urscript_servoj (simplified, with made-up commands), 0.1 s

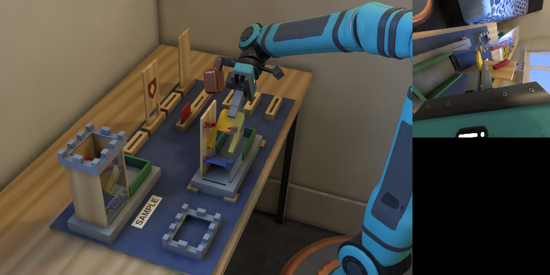R joints 30 -6 123 48 102 -40, 478 -55 161, -4 86 -50, -2 50 87, 4. Camera 120 890 842, 33 -73 -60, -91 -42 0
servoj([0.5269, -0.1117, 2.1384, 0.8353, 1.7736, -0.6951])
rq_move(246)

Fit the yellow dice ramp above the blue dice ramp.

servoj([0.4902, -0.1219, 2.1722, 0.8532, 1.7326, -0.6905])
rq_move(255)
